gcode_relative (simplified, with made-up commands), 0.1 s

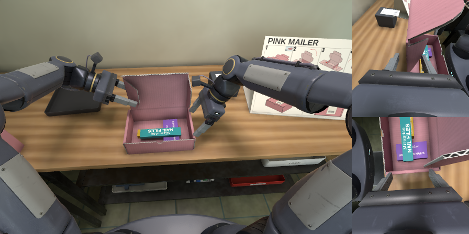R 431 -93 80, -1 46 -89, 100 2 0, 100. L 504 118 138, 1 -86 -50, -100 -2 2, 60. Base. Camera 49 -4 541, 66 -4 -75, -5 -100 0

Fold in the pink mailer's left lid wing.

T1 G91 G1 X0.0 Y0.0 Z0.0 A0.0 B0.0 C0.0 S99.6
T2 G91 G1 X-2.0 Y12.1 Z-0.5 A0.0 B0.0 C0.0 S59.6
